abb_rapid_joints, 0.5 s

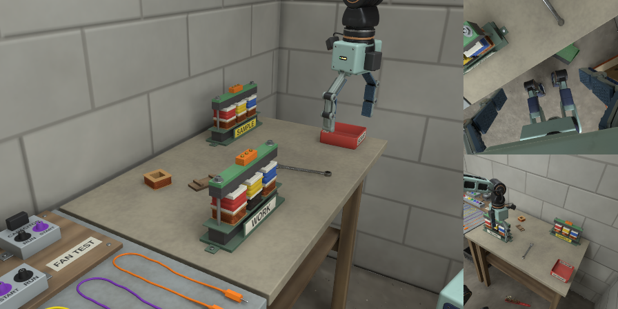R joints 2 3 -2 104 0 73 -4, 424 -29 206, 0 0 -100, 0 -100 0, 138. Torso joints 221. Base. Camera -80 773 530, 68 -61 -40, -66 -75 0
MoveAbsJ [2.3,2.5,-2.1,104.2,0.2,73.3,-4.4], vmax, fine, tool0;
g_MoveTo 138.0;
Set_torso [221.1];
Set_base [0.0,0.0,0.0];

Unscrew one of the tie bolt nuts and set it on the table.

MoveAbsJ [2.2,2.4,-2.1,104.3,0.1,73.3,-4.3], vmax, fine, tool0;
Set_base [109.0,16.2,-6.0];
